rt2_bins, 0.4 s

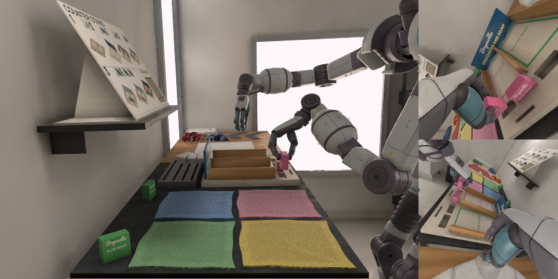R 644 -487 179, 1 -1 -100, 34 94 -1, 25, tips 21 35 153, 30 81 155, 6 81 155. L 494 -103 111, 8 51 -86, -100 0 -9, 22, tips 22 -34 153, 30 -75 154, 6 -77 154. Base. Camera 703 1245 434, 7 -98 -18, -100 -6 -4

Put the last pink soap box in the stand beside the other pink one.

0 128 128 128 128 128 128 202 128 128 128 128 128 128 128 128 128 129 128 121 128 128 128 240 128 128 128 128 128 128 128 128 128 128 128 128
